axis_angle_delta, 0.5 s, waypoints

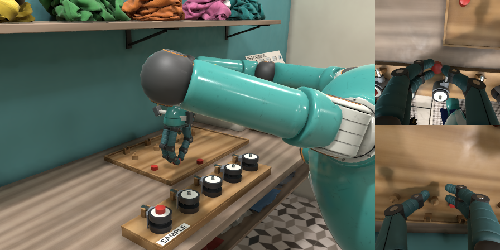R 621 -152 69, -1 5 -100, 0 100 5, 29, tips 0 -24 145, 12 22 147, -12 22 146. L 476 156 103, 2 4 -100, -16 -99 -4, 12, tips 0 16 145, 12 -14 146, -12 -13 146. Base. Camera 33 912 468, 46 -84 -30, -88 -48 1

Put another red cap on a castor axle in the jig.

right position: 5.4 3.7 -0.1; rotation: -0.15 -0.99 0.01 0.4; gripper: 2.9; thumb: 0.0 0.0 0.0; index: 0.0 0.0 0.0; middle: 0.0 0.0 0.0
left position: -8.0 8.7 0.1; rotation: 0.34 0.94 0.02 0.5; gripper: 0.0; thumb: 0.0 -1.0 -0.3; index: 0.0 0.8 -0.3; middle: 0.0 0.7 -0.3
